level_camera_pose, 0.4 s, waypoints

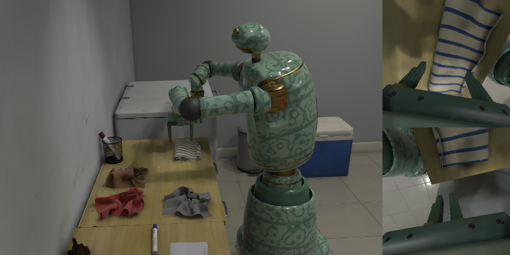R 16 647 1975, 0 100 1, -100 0 -4, 14. L -65 670 1781, 1 100 0, 100 -1 4, 85. Base. Camera 1482, -1 33 94, 100 3 0
R504662744500600501400500496014 L484668695501600500600499504085 B500500500

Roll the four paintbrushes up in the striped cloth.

L483673696501600500600499504078
